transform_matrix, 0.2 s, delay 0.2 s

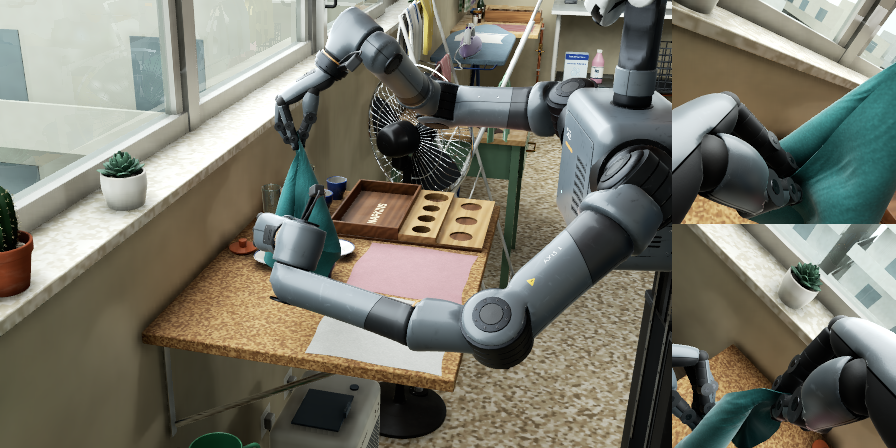R 615 -80 356, -1 7 -100, 100 6 0, 0, tips 15 44 124, 24 52 125, 6 54 125, -13 48 121. L 623 -32 201, -30 -86 -41, -94 33 0, 0, tips 16 -37 125, 24 -51 125, 6 -51 125, -13 -47 121. Base. Camera 448 1346 794, 6 -92 -39, -100 -7 0
right matrix: -0.063 0.998 -0.008 0.615 0.996 0.064 0.067 -0.080 0.068 -0.004 -0.998 0.356; gripper: 0.000; thumb: 0.015 0.044 0.124; index: 0.024 0.052 0.125; middle: 0.006 0.054 0.125; ring: -0.013 0.048 0.121
left matrix: -0.135 -0.944 -0.301 0.623 -0.389 0.330 -0.860 -0.032 0.911 0.001 -0.412 0.201; gripper: 0.000; thumb: 0.016 -0.037 0.125; index: 0.024 -0.051 0.125; middle: 0.006 -0.051 0.125; ring: -0.013 -0.047 0.121
base: 0.000 0.000 0.000

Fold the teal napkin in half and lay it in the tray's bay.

right matrix: -0.063 0.998 -0.009 0.615 0.996 0.063 0.067 -0.080 0.067 -0.004 -0.998 0.356; thumb: 0.022 0.078 0.106; index: 0.022 0.030 0.115; middle: 0.006 0.041 0.119
left thumb: 0.022 -0.075 0.106; index: 0.022 -0.029 0.115; middle: 0.006 -0.039 0.119; ring: -0.012 -0.048 0.121
